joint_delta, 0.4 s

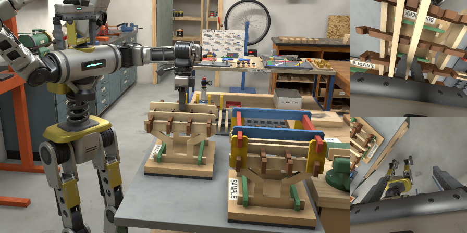R joints 153 44 -103 98 140 -114 60, 300 -200 491, 0 0 -100, 0 -100 0, 110. L joints 94 34 -80 95 94 -102 -85, 458 134 241, 0 0 -100, -55 83 0, 11. Torso joints 476. Base. Camera 1329 -901 661, -62 71 -32, 75 66 1

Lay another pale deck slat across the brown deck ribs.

L490502496505491509501489 B500500500
